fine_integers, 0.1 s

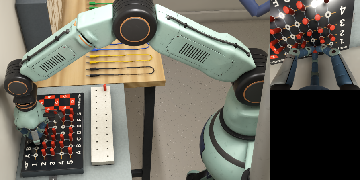R 561 206 52, 0 0 -100, 40 92 0, 4, tips 0 -10 145, 9 5 145, -9 5 144. Base. Camera 57 838 1036, 20 -67 -72, -96 -29 1
56106,20607,5172,-6347,-30740,-26,432,0,-976,14508,900,513,14510,-913,489,14446,0,0,0

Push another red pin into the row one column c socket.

56100,20604,5272,-6336,-30700,25,999,0,824,13408,-1400,-787,12710,1387,-811,12746,5,1,0
